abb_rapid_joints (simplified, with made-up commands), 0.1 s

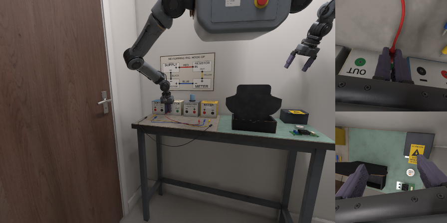R joints 39 124 -67 136 -31 7 -67, 288 -457 347, 37 20 -91, 1 -98 -21, 94. L joints 28 47 -53 82 -47 -32 76, 494 310 49, 28 -9 -95, 29 96 0, 11. Torso joints 714. Base. Camera -731 231 324, 97 7 -22, 7 -100 -3
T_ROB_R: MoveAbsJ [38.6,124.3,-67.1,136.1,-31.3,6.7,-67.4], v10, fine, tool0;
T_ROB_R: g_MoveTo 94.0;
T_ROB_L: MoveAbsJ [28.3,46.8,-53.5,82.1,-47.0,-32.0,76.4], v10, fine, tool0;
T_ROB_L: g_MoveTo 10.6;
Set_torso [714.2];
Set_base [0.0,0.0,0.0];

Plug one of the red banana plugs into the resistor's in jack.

T_ROB_L: MoveAbsJ [28.6,46.5,-53.5,81.6,-47.1,-32.0,76.3], v20, fine, tool0;
T_ROB_L: g_MoveTo 0.4;
Set_base [-0.1,0.0,0.0];
